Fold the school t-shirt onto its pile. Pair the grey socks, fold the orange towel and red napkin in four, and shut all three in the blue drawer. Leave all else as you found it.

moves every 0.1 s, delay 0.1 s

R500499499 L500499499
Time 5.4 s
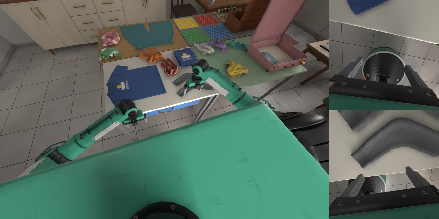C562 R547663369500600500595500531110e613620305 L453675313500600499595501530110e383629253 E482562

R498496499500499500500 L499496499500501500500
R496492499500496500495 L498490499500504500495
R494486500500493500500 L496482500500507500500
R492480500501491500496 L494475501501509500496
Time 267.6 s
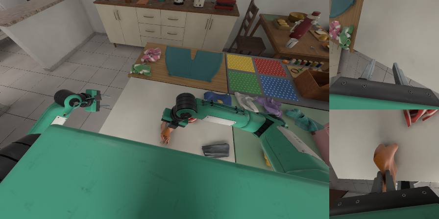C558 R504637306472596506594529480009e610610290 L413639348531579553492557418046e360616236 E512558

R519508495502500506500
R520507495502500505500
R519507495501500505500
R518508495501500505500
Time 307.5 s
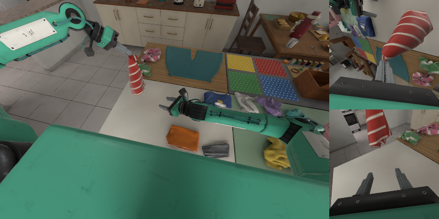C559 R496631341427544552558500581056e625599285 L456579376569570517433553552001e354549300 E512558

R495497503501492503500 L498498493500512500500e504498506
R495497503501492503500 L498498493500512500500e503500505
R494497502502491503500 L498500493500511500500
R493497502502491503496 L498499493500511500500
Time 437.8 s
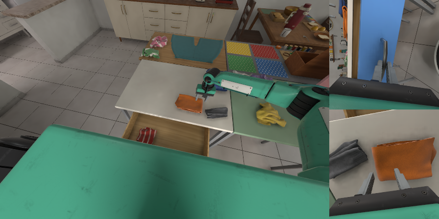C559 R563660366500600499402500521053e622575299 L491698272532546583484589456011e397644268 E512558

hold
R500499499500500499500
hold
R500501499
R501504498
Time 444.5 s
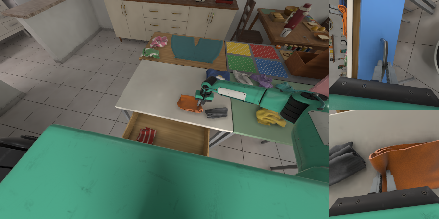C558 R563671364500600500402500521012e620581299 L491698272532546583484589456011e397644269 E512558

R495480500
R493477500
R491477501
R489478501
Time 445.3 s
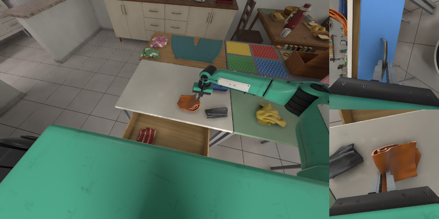C558 R555653365500600500402500521012e619573302 L491699272532546583484589456011e397644269 E512558

R485481501
R485481501
R485480501
R484481501
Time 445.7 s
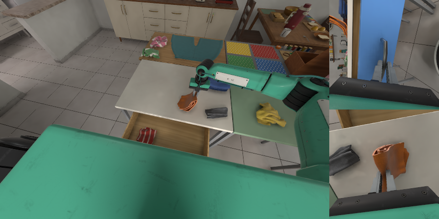C559 R548645366500600500402500521012e615569305 L491699272532546583484589456011e397644268 E512558

R484481500
R484481500
R483482499
R482484499
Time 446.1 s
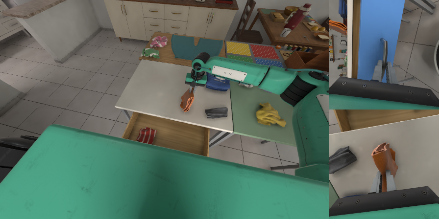C559 R541637367500600500402500521012e612566308 L491699272532546583484589456011e397644268 E512558

R481484498
R481485498
R480487496e488492507
R479490495
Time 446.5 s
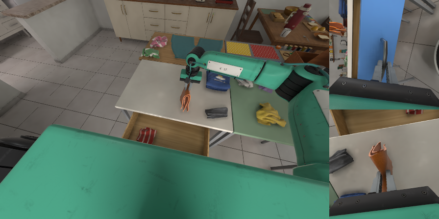C559 R532631366500600500402500521012e606563311 L491698272532546583484589456011e397644268 E512558

R479491492
R479491490501500501500
R479492488
R480493487500500501500
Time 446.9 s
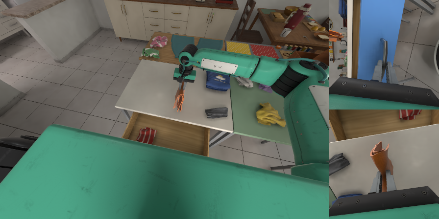C559 R522627362500600501402500521012e602561314 L491698272532546583484589456011e397644268 E512558

R481494486500500502500
R481495485
R481496484500500501500
R481496484500500501500
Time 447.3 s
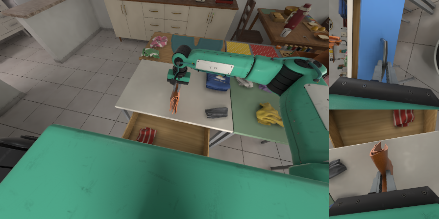C559 R514625356498600501402498521012e598561315 L491698272532546583484589456011e397644268 E512558

R482497483
R483499481500500501500
R485500481500500502500
R485500481
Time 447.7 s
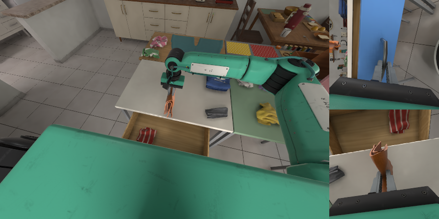C559 R506625349496600501402496521012e595561316 L492698272532546583484589456011e397644269 E512558

R486500480
R486501479
R486502479500500501500
R487502479
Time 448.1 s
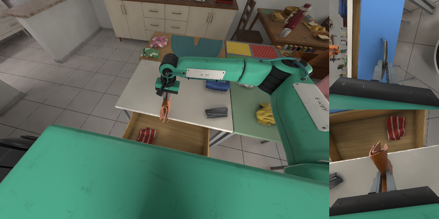C558 R500626341496600501402496521012e593562317 L492698272532546583484589456011e397644269 E512558

R488502479
R488503479501500501500
R488503479
R489504478500500501500
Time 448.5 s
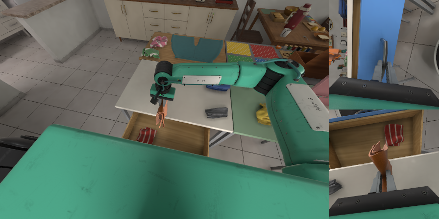C558 R494628331495600502402494521012e589564318 L492698272532546583484589456011e397644269 E512558

R489505478
R490506478500500501500
R491508479
R493511480
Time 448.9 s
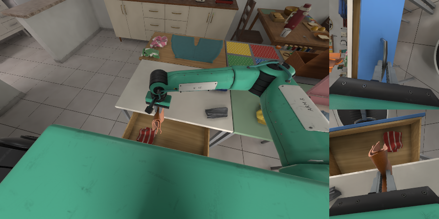C558 R489631322494600502402494521012e585567319 L492698272532546583484589456011e397644269 E512558

R494514482500500501500e495508500
R495517484e494508500
R496519487
R496520488500500501500
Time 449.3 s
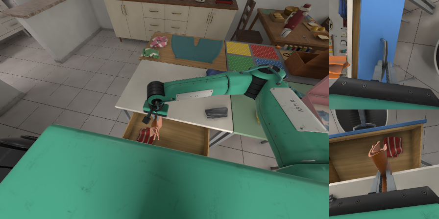C558 R486639316493600502403493521012e582571319 L492698272532546583484589456011e397644269 E512558

R497521489
R498521490
R499518491
R500515493
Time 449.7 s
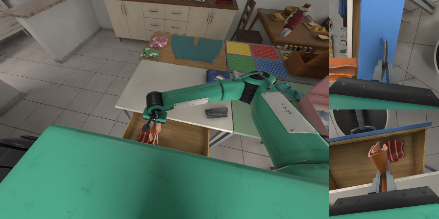C558 R485647312492600501403492521012e581576318 L492698272532546583484589456011e397644269 E512558

R500511495
R500507497501500501500
R500503498
hold
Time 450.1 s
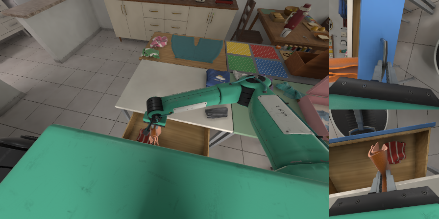C558 R485652311492600502403492521012e580579317 L492698272532546583484589456011e397644269 E512558

hold
hold
hold
hold
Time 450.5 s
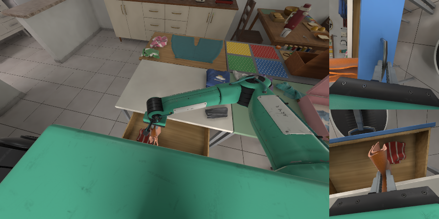C558 R485652311492600502403492521012e580580317 L492698272532546583484589456011e397644269 E512558

hold
hold
hold
hold
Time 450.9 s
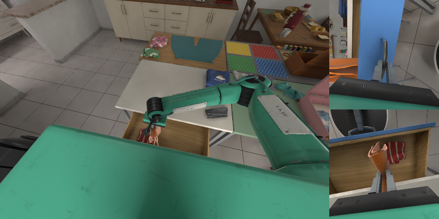C558 R485652311492600502403492521012e580580317 L492698272532546583484589456011e397644269 E512558

hold
hold
hold
hold
hold
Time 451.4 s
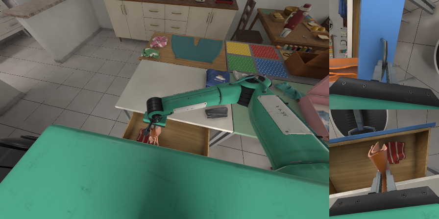C558 R485652311492600502403492521012e580580317 L492698272532546583484589456011e397644269 E512558

hold
hold
L501500498
hold
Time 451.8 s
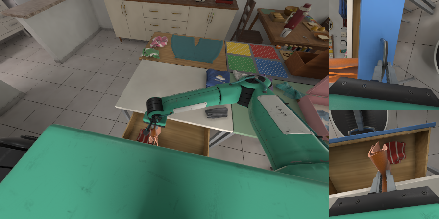C558 R485652311492600502403492521012e580580317 L492698272532546583484589456011e397644269 E512558

hold
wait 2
R501501498
R501504499
R501506499
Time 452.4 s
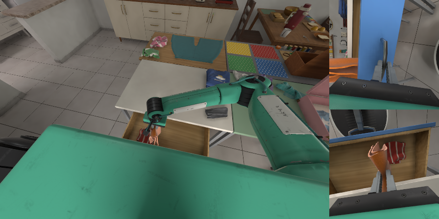C558 R485652310492600502403492521012e580580317 L492698272532546583484589456011e397644269 E512558

R501508499
R502511499
R502512499500500501500
R503513499
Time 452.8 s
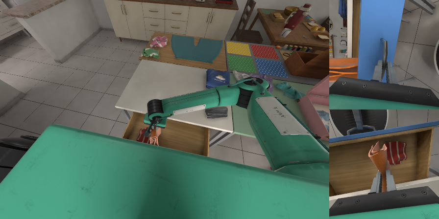C558 R485656311492600502403492521012e580582317 L492698272532546583484589456011e397644269 E512558

R503513499500500501500
R503513498500500501500
R504513498500500502500
R506512498501500503500
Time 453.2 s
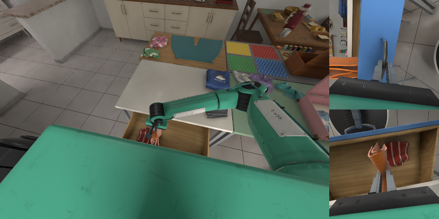C558 R486662310491600502403490521012e581586315 L492698272532546583484589456011e397644269 E512558

R507511497501500504500
R508509497501500505500e515505494
R510509497501500505500e517503494
R510508497502500505500
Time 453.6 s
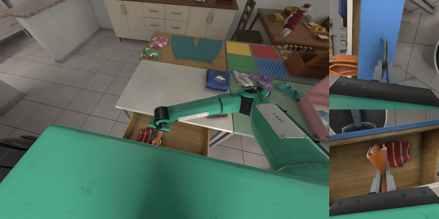C558 R489668310484599503403484521012e588590312 L492699272532547583484589456011e397644269 E512558

R510508497502500505500
R510508497501500505500
R510508497501500505500
R510508497501500505500
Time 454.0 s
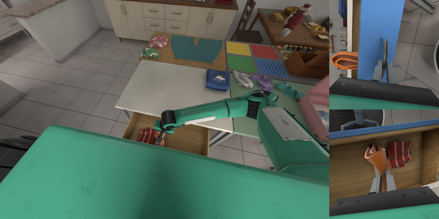C558 R493672309478597505405477520012e594592309 L491699272532546583484589456011e397644269 E512558

R511508496501500504500
R511508497501500504500
R511508497501500505500
R511508496501500505500
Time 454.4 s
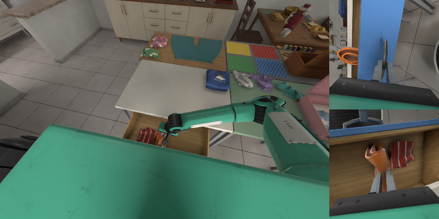C558 R498676308470595506407470520011e603596304 L491699272532546583484589456011e397644269 E512558

R510507496501500504500
R510507497501500504500
R510508498501500504500e514502490
R510508497501500505500e514502490
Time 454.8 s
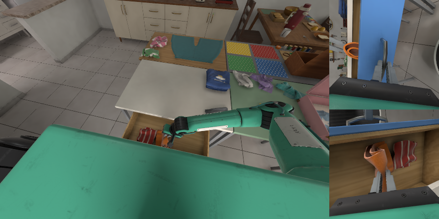C558 R502680307464593507409464519011e610598299 L491699272532546583484589456011e397643269 E512558

R510508497501500505500
R510509497501500504500
R510508497501500504500
R510509497501500505500
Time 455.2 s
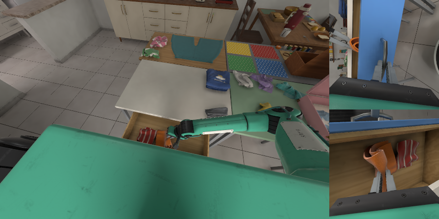C558 R506684306459591509411458519011e616599294 L491698272532546583484589456011e397644269 E512558

R510509497501500505500
R510508497501501504500
R509508497501501504500e509502490
R509509497502500504500
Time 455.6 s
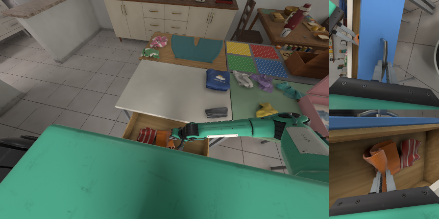C558 R510688305453587510415452519011e621601288 L491698272532546583484589456011e397643269 E512558

R509509497502500504500
R510509497501500504500
R509508498501500504500
R509509497501500504500
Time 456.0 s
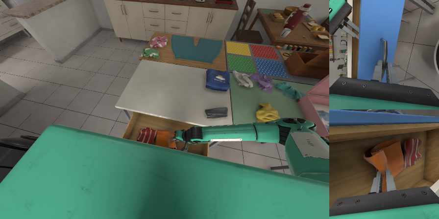C558 R515693304447584512418446518011e625603283 L491699273532546583484589456011e397644269 E512558

R509509497501500504500
R509509497501500504500
R509509497501500504500
R509509497501500504500
